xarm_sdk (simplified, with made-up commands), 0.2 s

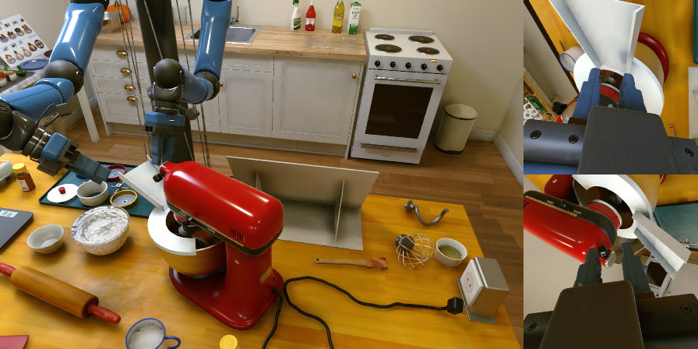R 740 -254 349, 17 72 -67, -69 -40 -60, 28. L 639 -114 292, 40 -27 -88, -40 80 -43, 26. Base. Camera 1471 -150 837, -75 29 -60, 35 94 1
right.set_servo_cartesian([739.7, -253.9, 348.9, -138.3, 25.7, -38.9])
right.set_gripper_position(250)
left.set_servo_cartesian([638.9, -113.7, 291.7, -153.6, 12.2, -147.3])
left.set_gripper_position(231)
base.move(0.0, 0.0, 0.0)

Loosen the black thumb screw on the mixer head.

right.set_servo_cartesian([740.9, -208.9, 347.3, -138.2, 26.2, -35.9])
left.set_servo_cartesian([643.1, -105.2, 294.7, -138.8, 10.8, -144.4])
base.move(0.0, -0.1, 0.0)
